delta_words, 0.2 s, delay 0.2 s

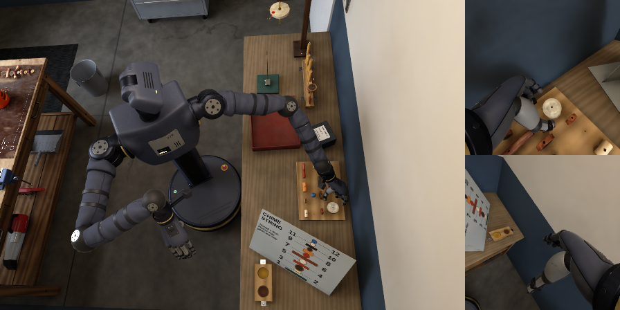R -303 1161 173, 0 100 0, 43 0 -90, 96, tips 15 -12 123, 21 106 124, 4 106 125, -13 107 122, -28 104 102. L 311 1563 392, -14 91 -40, -95 0 31, 46, tips 15 -5 124, 15 -89 126, 6 -44 75, -10 -40 66, -22 -39 60. Camera 2424, -11 92 38, 99 12 0

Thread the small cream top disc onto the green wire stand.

R right 0 L down 1 tipaway 0 open 1t500500500i499500499m500500500r500500500l501500500
